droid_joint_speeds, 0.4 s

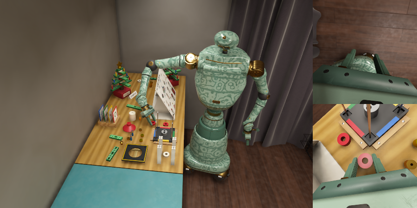R joints 63 80 -103 81 -50 49 -120, 367 -462 806, 21 53 -83, 93 -36 1, 42. L joints -21 27 -38 65 6 -44 -27, 25 339 496, -5 19 -98, 100 2 -5, 54. Torso joints 354. Base. Camera 1723 -36 1954, -79 -23 -56, -28 96 0

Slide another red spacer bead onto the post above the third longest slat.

[0.31, 0.40, 0.22, 0.43, -0.58, 0.40, 0.43, 0.71, 0.00, 0.00, 0.00, 0.00, 0.00, 0.00, 0.00, 0.51, 0.000, 0.000, 0.000, 0.000]
